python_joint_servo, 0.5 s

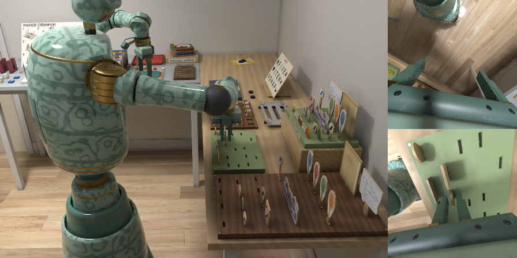R joints 89 33 -99 92 -126 92 -32, 510 -163 33, 0 -1 -100, 91 -42 1, 18. L joints 113 61 -90 141 -113 113 -137, 320 222 220, 0 0 -100, 0 100 0, 110. Torso joints 306. Base. Camera -122 -1271 748, 36 81 -47, 91 -42 -2
right.servo_j([1.548, 0.579, -1.720, 1.597, -2.206, 1.600, -0.562])
right.gripper.move(0.018)
left.servo_j([1.966, 1.065, -1.563, 2.464, -1.970, 1.978, -2.386])
left.gripper.move(0.110)
torso.move(0.306)
base.move(0.000, 0.000, 0.000)

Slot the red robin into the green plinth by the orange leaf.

right.servo_j([1.589, 0.840, -1.738, 1.802, -2.202, 1.600, -0.622])
